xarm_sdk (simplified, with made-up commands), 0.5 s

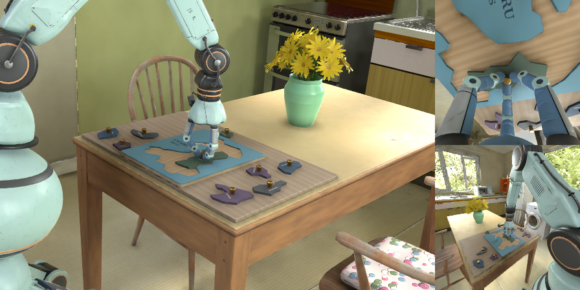R 378 -214 39, -1 2 -100, 57 -82 -2, 10, tips 0 -14 145, 11 6 145, -11 5 145. Base. Camera -706 -1003 598, 76 53 -37, 59 -81 6
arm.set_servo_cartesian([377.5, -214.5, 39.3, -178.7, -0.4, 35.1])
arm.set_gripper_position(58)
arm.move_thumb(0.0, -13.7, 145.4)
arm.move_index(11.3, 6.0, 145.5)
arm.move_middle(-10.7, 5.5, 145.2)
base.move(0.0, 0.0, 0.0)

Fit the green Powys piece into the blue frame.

arm.set_servo_cartesian([377.4, -219.4, 59.3, -178.7, -0.4, 35.1])
arm.set_gripper_position(203)
arm.move_thumb(0.0, -25.0, 146.1)
arm.move_index(21.4, 11.7, 145.8)
arm.move_middle(-20.9, 11.8, 145.5)
base.move(-0.1, 0.2, 0.0)
